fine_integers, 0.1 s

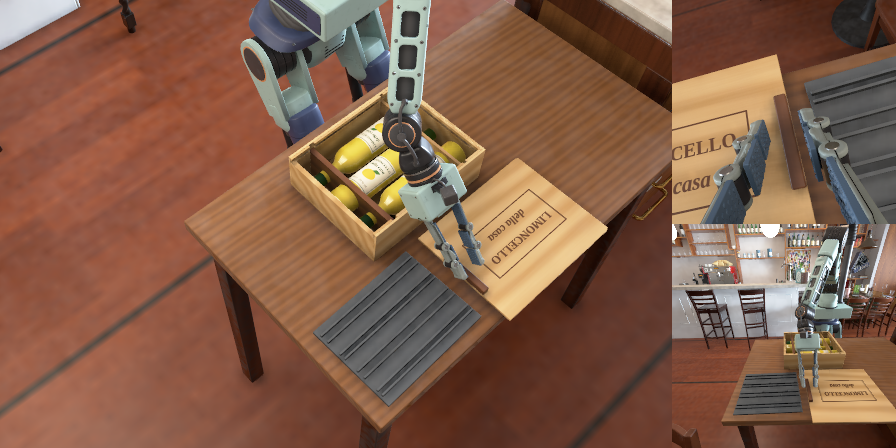R 634 -251 66, 67 -1 -75, -1 -100 0, 32. Base. Camera 972 -900 1287, -39 37 -85, 68 73 1
63444,-25141,6568,29310,-216,11169,3237,0,0,0

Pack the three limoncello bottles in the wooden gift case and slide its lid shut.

63464,-25145,4829,29292,-214,11188,3236,-12,-10,0
